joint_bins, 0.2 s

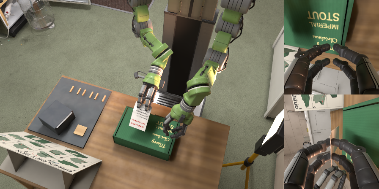R joints -38 -31 36 111 119 74 21, 509 -52 951, 91 -3 -42, -42 3 -91, 0, tips 18 -6 146, 18 5 145, -18 5 145, -18 -6 146. L joints -7 -9 49 82 52 -121 -37, 559 91 901, 37 -23 -90, 3 97 -24, 4, tips 19 10 147, 18 -10 147, -18 -10 147, -18 11 147. Torso joints 684. Base. Camera 1059 147 1910, -53 -19 -83, -34 94 -1

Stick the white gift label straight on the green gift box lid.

125 128 127 128 128 125 129 0 128 128 128 128 128 128 128 128 129 128 129 127 128 128 128 128 128 128 128 9 128 128 128 128 128 128 128 128 128 128 128 128 128 128 128 128
